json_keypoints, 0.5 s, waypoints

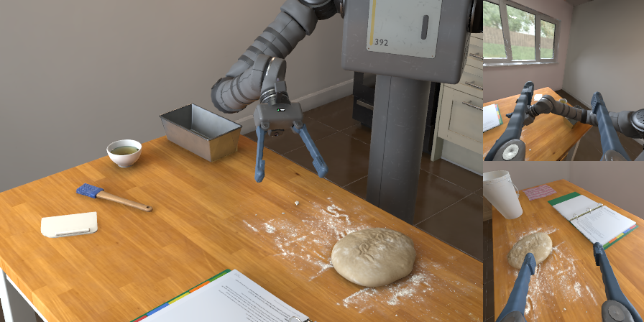R 660 -110 159, 69 46 -55, 60 -80 8, 124. L 355 -53 500, 33 -94 -7, -94 -33 -4, 124. Camera 1916 288 899, -81 -33 -48, -37 93 -1
{"right": {"points": [577.4, -165.3, 225.4, 617.1, -52.2, 153.1, 703.4, -167.0, 164.6]}, "left": {"points": [314.7, 59.6, 508.9, 286.9, -77.2, 497.9, 422.6, -29.3, 503.0]}}

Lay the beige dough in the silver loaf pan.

{"right": {"points": [604.1, -35.4, 203.6, 624.6, 79.8, 126.8, 720.8, -27.4, 126.6]}, "left": {"points": [314.7, 59.7, 508.8, 286.9, -77.0, 497.9, 422.6, -29.3, 503.0]}}
